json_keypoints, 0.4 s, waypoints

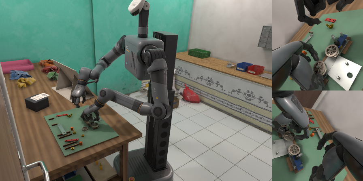R 465 -41 878, 1 0 -100, 66 75 1, 28, tips 17 16 108, 27 77 109, 6 43 74, -13 40 67. L 421 76 814, 0 0 -100, -98 19 0, 21, tips 17 -20 108, 26 -72 109, 6 -44 64, -13 -42 57. Base. Camera 569 1180 1511, -35 -85 -40, -93 37 3
{"right": {"points": [463.7, -41.0, 997.7, 448.9, -58.7, 877.5, 480.3, -23.0, 877.8], "thumb": [16.8, 16.0, 107.7], "index": [26.7, 76.8, 108.9], "middle": [5.6, 43.3, 74.4], "ring": [-13.1, 39.8, 66.7]}, "left": {"points": [421.4, 75.7, 934.4, 400.7, 79.7, 814.4, 441.4, 71.7, 814.3], "thumb": [16.9, -19.9, 107.8], "index": [26.2, -71.7, 108.9], "middle": [5.6, -44.1, 63.7], "ring": [-13.5, -41.9, 56.9]}, "base": [0.0, 0.0, 0.000]}

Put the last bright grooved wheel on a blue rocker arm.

{"right": {"points": [463.6, -41.1, 997.8, 448.8, -58.8, 877.6, 480.3, -23.0, 877.9], "thumb": [16.9, 15.8, 107.8], "index": [26.2, 77.0, 109.0], "middle": [5.6, 43.5, 73.7], "ring": [-13.3, 39.8, 66.0]}, "left": {"points": [439.0, 90.6, 990.9, 421.2, 96.4, 870.9, 456.5, 84.7, 870.9], "thumb": [17.8, -22.9, 107.8], "index": [26.4, -68.3, 109.0], "middle": [5.6, -44.1, 74.7], "ring": [-13.5, -39.9, 66.9]}}
